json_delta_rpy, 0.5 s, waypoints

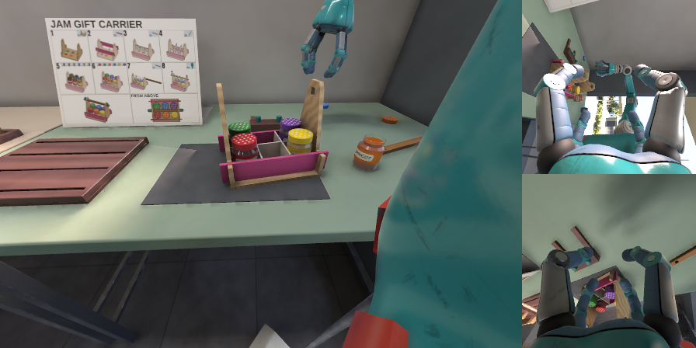R 352 -535 128, 7 13 -99, -85 53 1, 57, tips 0 -38 123, 33 0 123, 0 33 123, -33 0 123. L 389 -19 215, 18 -98 -1, 70 12 70, 91, tips 0 53 123, 52 0 123, 0 -52 123, -53 0 123. Base. Head -49 38. Camera 134 -65 187, 52 -60 -61, -75 -66 0

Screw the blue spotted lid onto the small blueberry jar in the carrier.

{"right": {"position": {"x": 36.7, "y": -149.0, "z": -58.9}, "rotation": {"roll": -6.9, "pitch": 3.7, "yaw": -33.7}, "thumb": {"thumb_x": 0.0, "thumb_y": 2.4, "thumb_z": 0.1}, "index": {"index_x": 1.9, "index_y": 0.0, "index_z": 0.2}, "middle": {"middle_x": 0.0, "middle_y": 1.9, "middle_z": 0.2}, "ring": {"ring_x": -2.2, "ring_y": 0.0, "ring_z": 0.4}}, "left": {"position": {"x": 0.2, "y": 0.0, "z": -0.1}, "thumb": {"thumb_x": 0.0, "thumb_y": 0.8, "thumb_z": 0.1}, "index": {"index_x": -0.3, "index_y": 0.0, "index_z": -0.2}, "middle": {"middle_x": 0.0, "middle_y": -0.4, "middle_z": 0.0}, "ring": {"ring_x": -0.1, "ring_y": 0.0, "ring_z": -0.1}}}
